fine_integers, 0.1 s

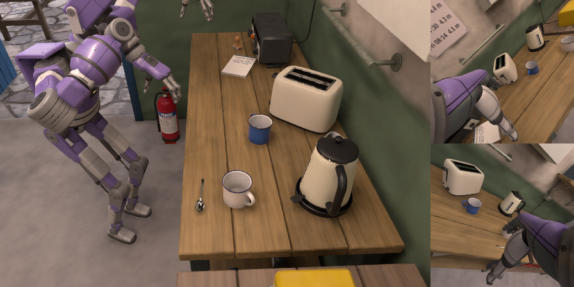R 455 -157 1139, 0 0 -100, 100 0 0, 96, tips 15 -12 123, 21 106 124, 4 106 125, -13 107 122. L 416 262 1238, 0 0 -100, -100 0 0, 96, tips 15 12 123, 21 -106 124, 4 -106 125, -13 -107 122. Camera 905 -933 1691, -25 71 -66, 95 32 -2
45475,-15719,113912,-22226,-22197,-17,9600,1492,-1202,12307,2112,10563,12425,393,10632,12533,-1256,10667,12163,41583,26160,123793,22216,-22210,-7,9600,1501,1201,12308,2112,-10568,12423,402,-10622,12529,-1256,-10690,12155

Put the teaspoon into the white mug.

45555,-15687,111312,-22199,-22186,85,9600,1492,-1200,12307,2112,10562,12425,393,10631,12533,-1256,10666,12164,41706,26099,121293,22165,-22163,-38,9600,1501,1201,12308,2112,-10568,12423,402,-10622,12530,-1256,-10690,12155
